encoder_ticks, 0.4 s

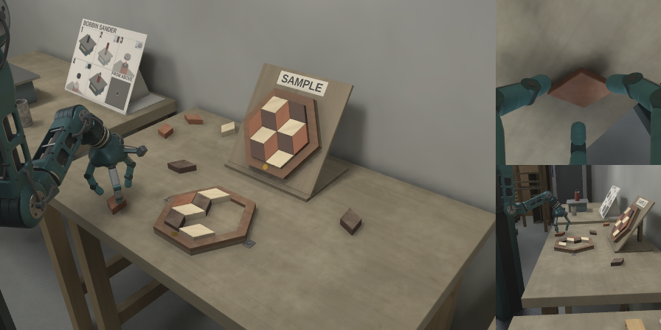R joints -66 -11 119 -18 -72 -153, 232 255 46, 0 0 -100, -78 -62 0, 66, tips 0 -41 152, 36 21 152, -36 21 152. Torso joints 787. Base. Camera 307 -878 747, 21 83 -51, 96 -27 -4
1303,1927,3398,1844,1228,307,66,0,-41,152,36,21,152,-36,21,152,787,0,0,2048

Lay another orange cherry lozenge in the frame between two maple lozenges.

1304,1909,3376,1841,1267,322,57,0,-36,152,32,19,152,-32,19,152,787,0,0,2048
